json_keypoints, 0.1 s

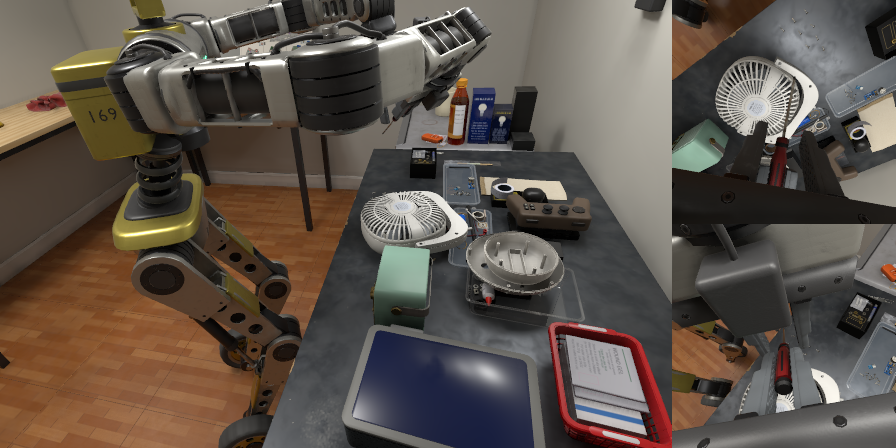R 471 -111 1024, -15 70 -70, 95 29 9, 14. L 463 -79 1007, 13 -13 -98, 95 30 9, 33. Base. Camera 179 -799 1271, 16 81 -57, 97 -25 -8
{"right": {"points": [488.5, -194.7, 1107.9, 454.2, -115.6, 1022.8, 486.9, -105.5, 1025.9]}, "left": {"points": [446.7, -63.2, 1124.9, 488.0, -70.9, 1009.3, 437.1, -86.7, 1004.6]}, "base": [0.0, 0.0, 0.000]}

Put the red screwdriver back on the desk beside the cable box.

{"right": {"points": [488.3, -194.6, 1107.8, 460.5, -113.4, 1023.3, 480.0, -107.4, 1025.2]}, "left": {"points": [445.7, -63.2, 1125.1, 472.6, -75.3, 1008.3, 452.0, -81.7, 1006.2]}, "base": [-0.1, 0.0, 0.000]}
